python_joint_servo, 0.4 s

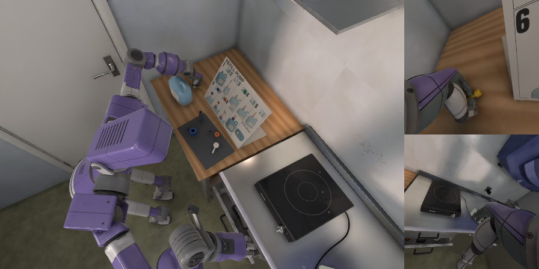R joints 114 51 -35 112 -109 115 -136, 490 -248 1157, 0 0 -100, 100 0 0, 96, tips 15 -12 123, 21 106 124, 4 106 125, -13 107 122. L joints 86 102 -88 87 76 -44 59, 315 649 800, -11 -20 -97, -47 -85 23, 0, tips 17 -36 107, 18 -58 108, 6 -43 74, -10 -40 66. Torso joints 372. Base. Camera 439 -257 1870, -6 46 -88, 100 5 -5
right.servo_j([1.986, 0.893, -0.608, 1.954, -1.905, 2.011, -2.382])
right.gripper.move(0.096)
right.move_thumb(0.015, -0.012, 0.123)
right.move_index(0.021, 0.106, 0.124)
right.move_middle(0.004, 0.106, 0.125)
right.move_ring(-0.013, 0.107, 0.122)
left.servo_j([1.501, 1.787, -1.530, 1.524, 1.328, -0.766, 1.023])
left.gripper.move(0.000)
left.move_thumb(0.017, -0.036, 0.107)
left.move_index(0.018, -0.058, 0.108)
left.move_middle(0.006, -0.043, 0.074)
left.move_ring(-0.010, -0.040, 0.066)
torso.move(0.372)
base.move(0.000, 0.000, 0.000)

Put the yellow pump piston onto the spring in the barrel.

left.servo_j([1.501, 1.781, -1.536, 1.474, 1.386, -0.736, 0.917])
left.move_thumb(0.017, -0.036, 0.105)
left.move_index(0.018, -0.054, 0.107)
left.move_middle(0.006, -0.043, 0.073)
left.move_ring(-0.010, -0.040, 0.065)
